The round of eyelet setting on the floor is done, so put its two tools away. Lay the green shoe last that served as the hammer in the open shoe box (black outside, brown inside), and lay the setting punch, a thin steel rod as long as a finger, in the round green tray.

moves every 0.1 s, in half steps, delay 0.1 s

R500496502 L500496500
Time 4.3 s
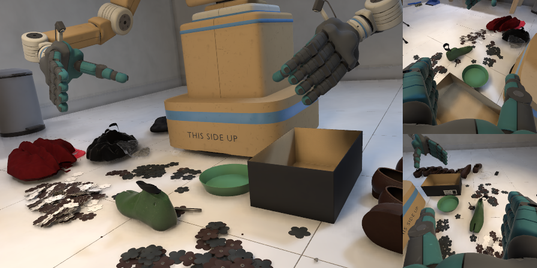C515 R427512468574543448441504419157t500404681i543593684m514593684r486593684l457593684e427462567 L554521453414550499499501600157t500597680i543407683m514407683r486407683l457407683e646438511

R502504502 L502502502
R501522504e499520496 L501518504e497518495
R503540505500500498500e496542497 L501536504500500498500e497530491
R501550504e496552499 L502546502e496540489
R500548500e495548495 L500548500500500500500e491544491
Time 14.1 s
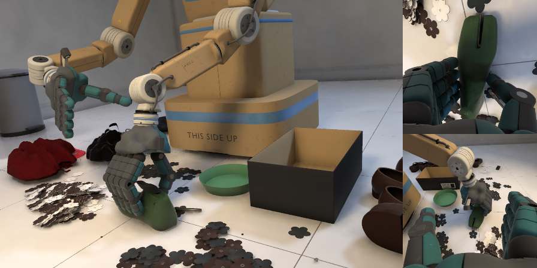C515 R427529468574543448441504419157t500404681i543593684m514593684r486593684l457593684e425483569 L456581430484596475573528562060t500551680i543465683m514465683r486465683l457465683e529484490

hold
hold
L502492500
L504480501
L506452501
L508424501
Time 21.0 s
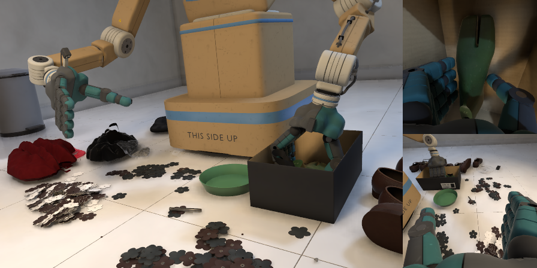C515 R427529468574543448441504419157t500404681i543593684m514593684r486593684l457593684e425483569 L558580445472595509578528444067t500551681i543458683m514458683r486458683l457458683e618479501

R498462498e502466490 L496468497t500502497e492480497
R498448498e504452488 L497452495500500502500t500510497e494466499
R502454502e506450489 L502452500t500513499e493464503
R503468505e508452487 L503462505t500508501e489470504
R503482505e506468487 L505480507t500503502e489482504
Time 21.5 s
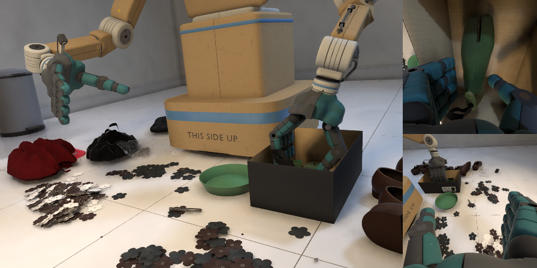C515 R427519468574543448441504419157t500404681i543593684m514593684r486593684l457593684e425474568 L557571444470595509578530445073t500556678i543458683m514458683r486458683l457458683e618472501

R501496504 L505494507502500498500
hold
R500496500
R500494500
hold
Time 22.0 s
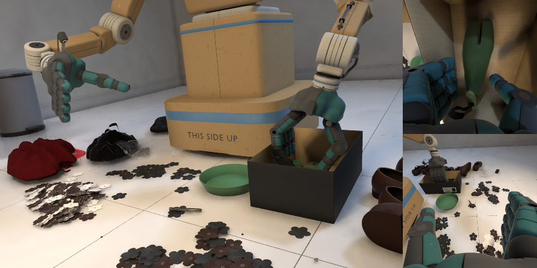C515 R427518468574543448441504419157t500404681i543593684m514593684r486593684l457593684e426470568 L558570445471595510578530445074t500558680i543458683m514458683r486458683l457458683e617470502

L500484500
L500460500
L498430500498498500500
L498406500500496500500
L486402496502484502500
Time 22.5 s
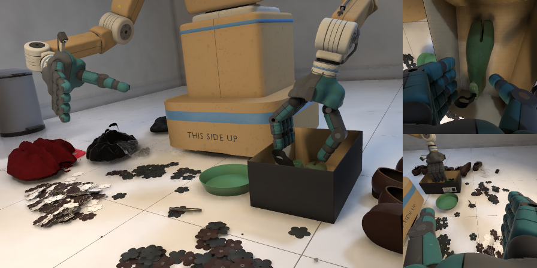C515 R427518468574543448441504419157t500404681i543593684m514593684r486593684l457593684e426470568 L558560445471595509579529446074t500558680i543458683m514458683r486458683l457458683e621467502

L469418489502468502500
L450442482502460500500
L435468476502456500500
L425486472502456502500
L424494470502456502500
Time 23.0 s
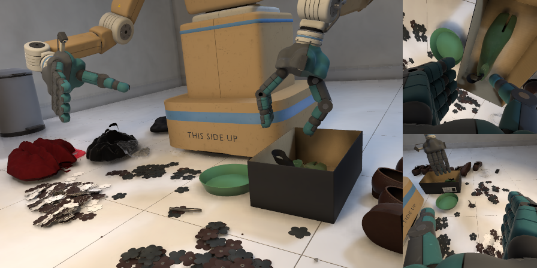C515 R427519468574543448441504419157t500404681i543593684m514593684r486593684l457593684e426470568 L546544441469595501592531475074t500558680i543458683m514458683r486458683l457458683e624464500

L424498470502456502500
L421498472500456502500
L423496472500456502500
L423496472500456502500
L423498472502456500500
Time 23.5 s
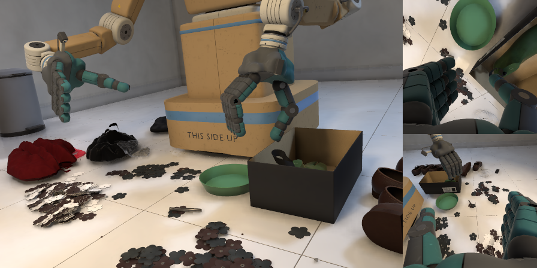C515 R427518468574543448441504419157t500404681i543593684m514593684r486593684l457593684e426471568 L525544432469594489593533515074t500558680i543458683m514458683r486458683l457458683e604476501

L421500474502456500500
L421504476500456502500
L424512480500456502500
L424520484500456500500
L425528490500456500500
